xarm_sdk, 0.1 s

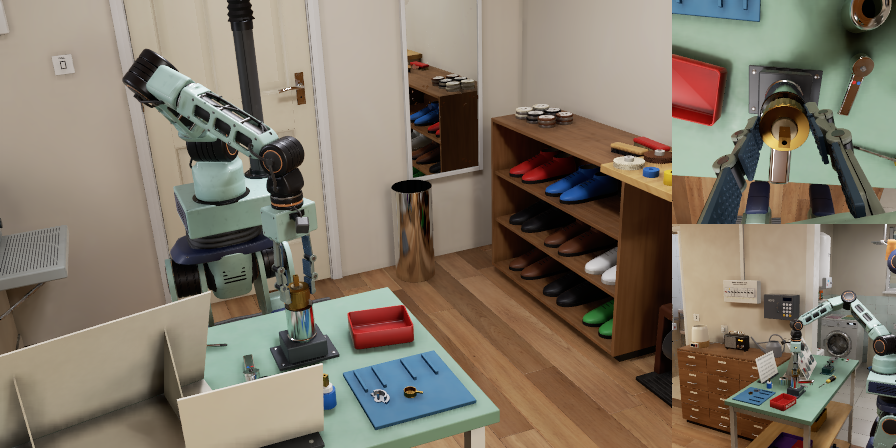R 539 45 158, 1 0 -100, 30 -95 0, 48. Base. Camera 1865 -289 838, -88 29 -37, 34 94 -8
arm.set_servo_cartesian([539.2, 45.2, 158.2, 179.9, -0.3, 17.7])
arm.set_gripper_position(299)
base.move(0.0, 0.0, 0.0)

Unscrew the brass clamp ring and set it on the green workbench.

arm.set_servo_cartesian([539.0, 47.1, 155.2, 180.0, 0.2, 17.7])
arm.set_gripper_position(405)
base.move(0.2, -0.2, 0.0)
